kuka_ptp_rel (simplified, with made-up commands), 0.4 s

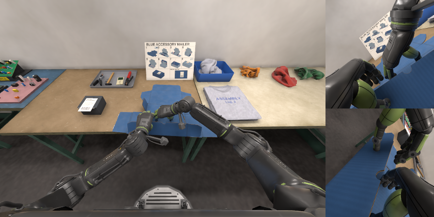R joints 47 23 -58 87 62 -58 -44, 517 -9 17, 29 0 -96, 7 100 2, 70, tips 12 5 124, 19 92 125, 4 89 125, -12 90 122, -27 91 108. L joints 16 24 -51 123 -24 -71 55, 462 65 70, 49 -4 -87, -87 8 -50, 41, tips 15 -16 125, 21 -72 125, 4 -72 125, -13 -73 122, -28 -75 109. Torso joints 415. Base. Head 0 48. Camera 99 0 583, 67 0 -74, 0 -100 0

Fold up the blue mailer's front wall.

R: GRIP(69.1)
L: PTP_REL {A1 8.40, A2 3.58, A3 2.88, A4 1.79, A5 18.76, A6 -1.14, A7 -9.61}
L: GRIP(37.2)
L: SET_thumb({thumb_x 0.7, thumb_y -3.6, thumb_z 0.1})
